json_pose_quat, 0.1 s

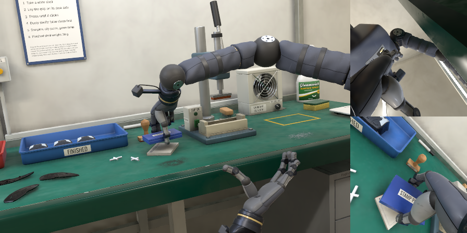R 692 -89 794, 0 -2 -100, 73 -68 2, 70, tips 15 3 125, 24 88 126, 6 87 125, -10 41 61, -21 40 55. L 362 61 795, 24 -25 94, 73 68 0, 96, tips 16 36 106, 21 -130 107, 4 -131 108, -13 -130 105, -30 -123 86. Camera 174 891 1076, 42 -89 -20, -91 -41 -9
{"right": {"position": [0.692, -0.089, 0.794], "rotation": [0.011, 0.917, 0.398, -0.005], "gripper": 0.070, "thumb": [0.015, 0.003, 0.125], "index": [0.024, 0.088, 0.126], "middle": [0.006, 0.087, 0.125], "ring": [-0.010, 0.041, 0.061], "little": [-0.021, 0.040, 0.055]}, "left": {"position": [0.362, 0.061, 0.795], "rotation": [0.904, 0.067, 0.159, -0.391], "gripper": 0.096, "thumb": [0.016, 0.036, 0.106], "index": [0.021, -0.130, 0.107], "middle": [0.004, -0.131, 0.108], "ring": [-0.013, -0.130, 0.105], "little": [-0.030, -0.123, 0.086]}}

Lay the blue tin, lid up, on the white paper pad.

{"right": {"position": [0.691, -0.089, 0.781], "rotation": [0.011, 0.917, 0.398, -0.004], "gripper": 0.055, "thumb": [0.015, 0.006, 0.125], "index": [0.024, 0.089, 0.126], "middle": [0.006, 0.085, 0.125]}, "left": {"position": [0.363, 0.061, 0.795], "thumb": [0.015, 0.037, 0.106], "middle": [0.004, -0.130, 0.108], "little": [-0.031, -0.125, 0.083]}}
